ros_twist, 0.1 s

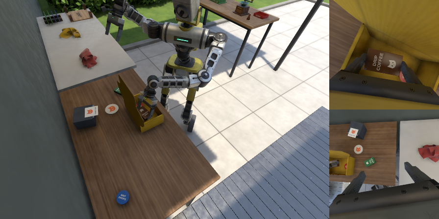R 227 -443 336, 45 -21 -87, -42 -91 0, 110. L 554 -98 71, 36 -18 -91, -45 -89 0, 93. Base. Camera 1112 215 853, -61 -20 -77, -33 94 2

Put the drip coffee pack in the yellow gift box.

right_twist: {linear: {x: 0.000, y: 0.000, z: 0.000}, angular: {x: 0.00, y: 0.00, z: 0.00}}
right_gripper: {position: 0.110}
left_twist: {linear: {x: 0.001, y: -0.003, z: -0.113}, angular: {x: 0.00, y: 0.00, z: 0.00}}
left_gripper: {position: 0.089}
cmd_vel: {linear: {x: 0.000, y: 0.000}, angular: {z: 0.00}}
